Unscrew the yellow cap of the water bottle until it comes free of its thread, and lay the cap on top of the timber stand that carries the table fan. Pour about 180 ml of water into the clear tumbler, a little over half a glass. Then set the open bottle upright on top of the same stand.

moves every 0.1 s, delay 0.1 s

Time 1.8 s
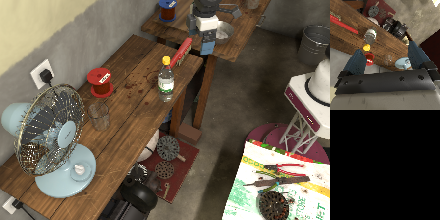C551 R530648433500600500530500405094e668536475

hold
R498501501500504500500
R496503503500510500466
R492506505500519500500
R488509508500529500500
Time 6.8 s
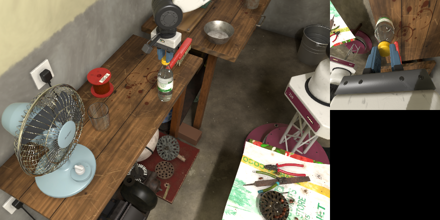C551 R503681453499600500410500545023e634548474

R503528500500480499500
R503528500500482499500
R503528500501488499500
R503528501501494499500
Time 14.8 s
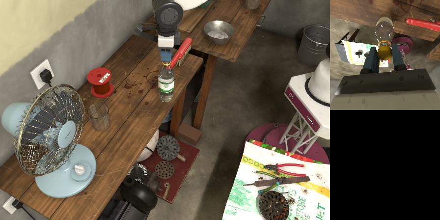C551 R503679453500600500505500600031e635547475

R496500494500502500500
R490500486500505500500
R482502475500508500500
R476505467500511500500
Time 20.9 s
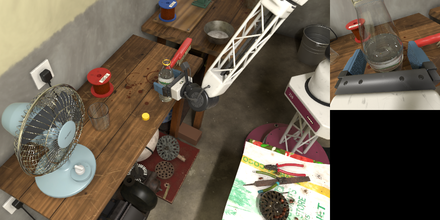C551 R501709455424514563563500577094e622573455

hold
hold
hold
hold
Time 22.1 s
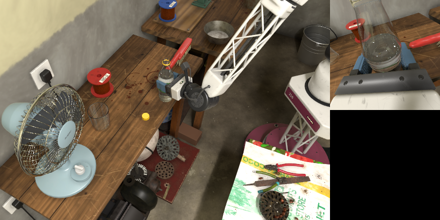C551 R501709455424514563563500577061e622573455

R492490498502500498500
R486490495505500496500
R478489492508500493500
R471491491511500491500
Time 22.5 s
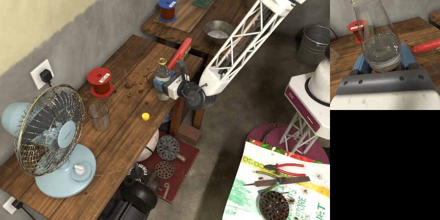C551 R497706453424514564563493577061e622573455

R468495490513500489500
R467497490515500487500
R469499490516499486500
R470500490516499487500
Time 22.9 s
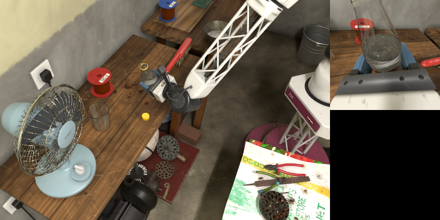C551 R483704449427513567560467573061e614575452

R473500491515500487500
R475500492514500487500
R476501492515500487500
R476503492516500487500
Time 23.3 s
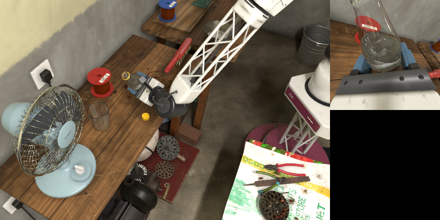C551 R472704445429512569551441563061e605580448

R475503492516499487500
R475504492515499487500
R478503493514500488500
R482503494513500489500
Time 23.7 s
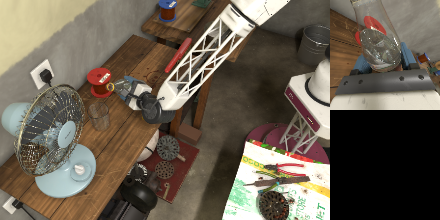C551 R461706441430508571538420546061e596586445

R487502496509500492500
R492501497505500495500
R497500499503500498500
hold
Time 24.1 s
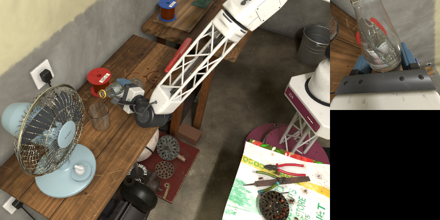C551 R457707439431507572529412536061e592590443

R500500500
hold
hold
hold
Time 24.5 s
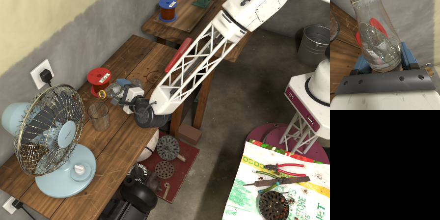C551 R457707439431506572530411536061e591590442

hold
hold
R499501501503500497500
R498502502507500494500
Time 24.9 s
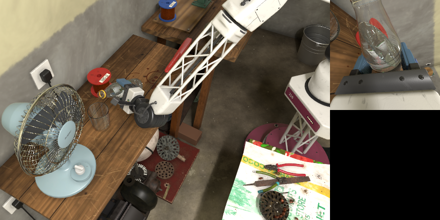C551 R457707439431506572529411535061e591590442

R499501503510500492500
R501497503511500490500
R502493502512500489500
R502490501512500490500
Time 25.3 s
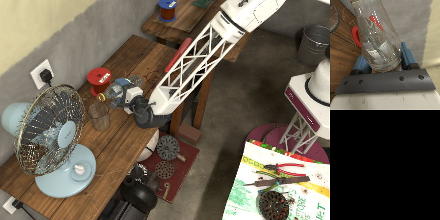C551 R456707440432504573518404522061e590591442

R501490501511500491500
R500491501508500493500
R500494500505500496500
R500497499503500498500
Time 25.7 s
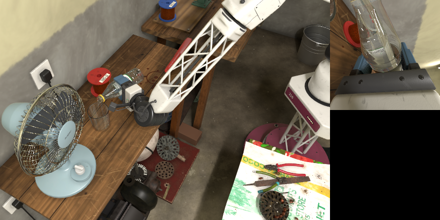C551 R457703441432501574506401508061e591589443

R500498500
R500498500501500499500
R500498500501500499500
R500498500501500498500
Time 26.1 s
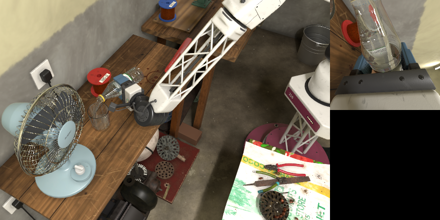C551 R457703441432501574505400506061e591589443

hold
R500498500502500499500
R500499500
R500498500502500499500
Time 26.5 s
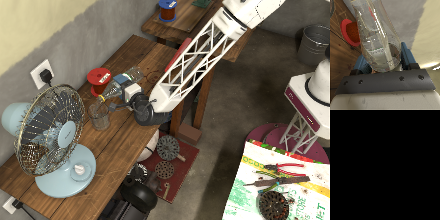C551 R457702441432501574503400504061e591588443

hold
R500498500501500499500
R500499500501500499500
R500498499501500499500
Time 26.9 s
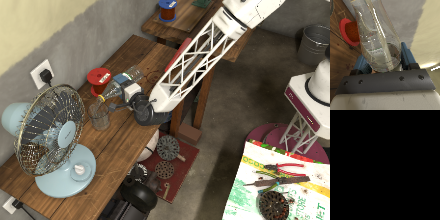C551 R457701441432500574502400502061e591588443

R500499499501500499500
R499498500501500499500
R500499501502500499500
R500498500
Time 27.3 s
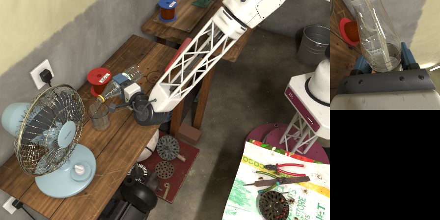C551 R457701441432500574501400501061e591588443

R500499500501500499500
R500498500501500499500
R500499500501500499500
R500499499501500499500
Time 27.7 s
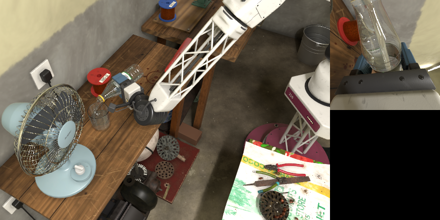C551 R457701441432500574499400499061e591588443

R500499500501500499500
R500499500501500499500
R500501500499500501500
R500504500496500504500
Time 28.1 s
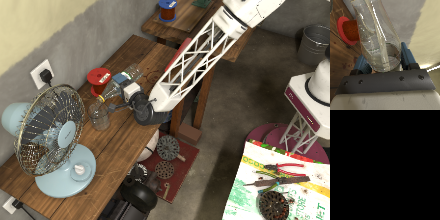C551 R457700441432500574498400498061e591588443

R500508501492500507500
R500511501489500510500
R500512499487500512500
R499511498486500512500
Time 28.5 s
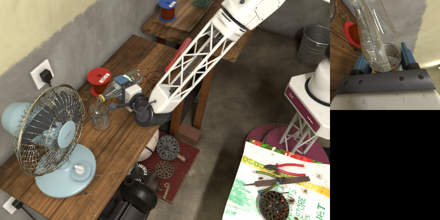C551 R457704441432502574510401512061e591589443

R498507498485500513500
R498502498484500514500
R499497498483500514500
R500495499483500515500
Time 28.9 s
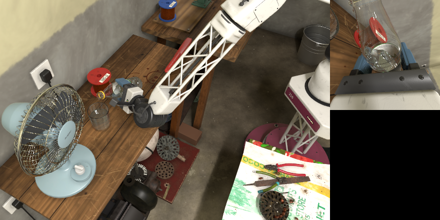C551 R456707440432506573528411535061e591591443

R500495501483500515500
R501496502483499515500
R502495503483500515500
R502497502483500514500
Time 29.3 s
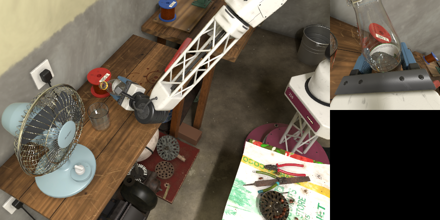C551 R456705440429510570546431556061e593589444

R502497502484500514500
R502499502483500515500
R502500503483500515500
R502499503483500515500
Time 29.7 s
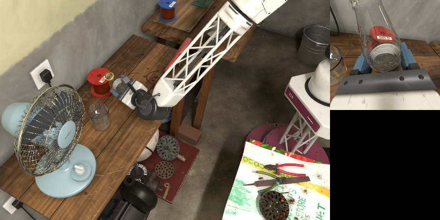C551 R457704441427513567558459571061e596587446

R503501503484500514500
R503502503485500513500
R502505503487500511500
R502507503490500509500
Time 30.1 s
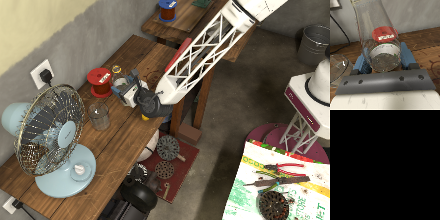C551 R458705442424514564563489577061e599586448

R501509502494500506500
R501509501
R501507500
R500504500500500500500
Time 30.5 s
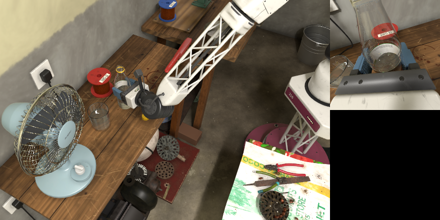C551 R458709443423514563563499578061e598588448

hold
hold
hold
hold
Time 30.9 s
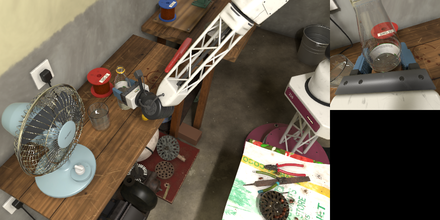C551 R458709443423514563563500578061e598588448

hold
R500500500
hold
hold
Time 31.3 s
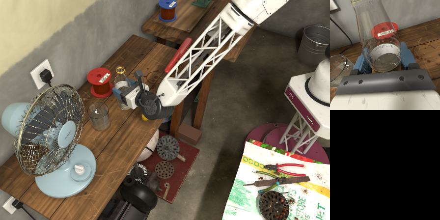C551 R458709443423514563563500578061e598588448

hold
hold
hold
hold
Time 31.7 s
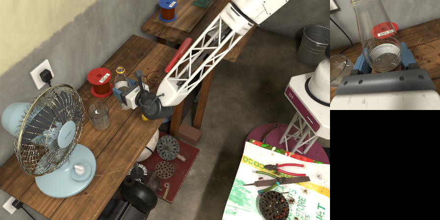C551 R458709443423514563563500578061e598588448

hold
R500500500500500500520
hold
hold
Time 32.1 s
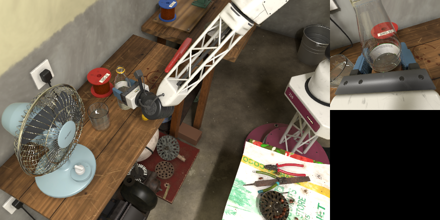C551 R458709443423514563563500578061e598588448

hold
hold
hold
R500500500500500500514
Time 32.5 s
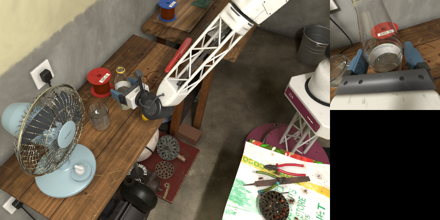C551 R458709443423514563563500578081e598588448

R503499497
R508498493
R516495487
R524491479
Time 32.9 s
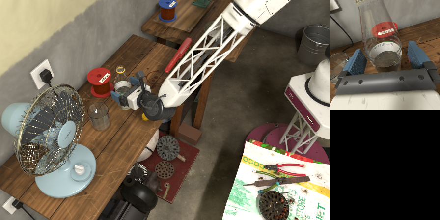C551 R461709441423514563563500578094e599588448

R530486473
R533483471
R528485475
R518489483
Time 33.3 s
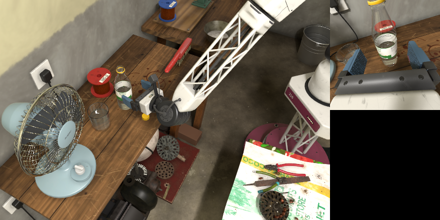C551 R474703431423514562563500578094e608582444

R509494492
R503497498
hold
R500500500
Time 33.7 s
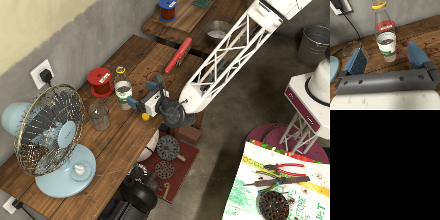C551 R477700427423514563563500578094e612579443

hold
hold
hold
hold
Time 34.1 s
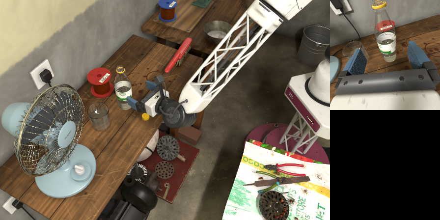C551 R477700427423514563563500578094e612579443

hold
hold
hold
hold
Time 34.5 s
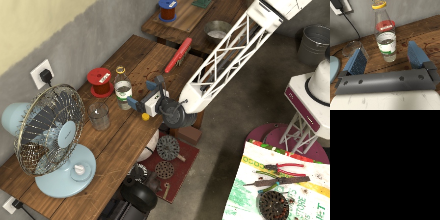C551 R477700427423514563563500578094e612579443

hold
hold
hold
hold
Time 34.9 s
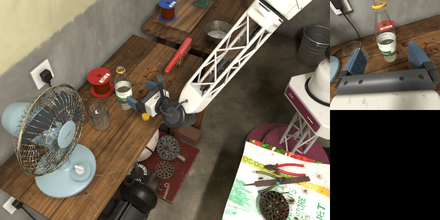C551 R477700427423514563563500578094e612579443

hold
hold
hold
hold
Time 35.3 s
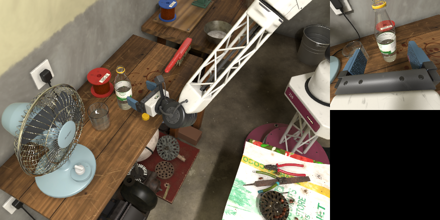C551 R477700427423514563563500578094e612579443

done
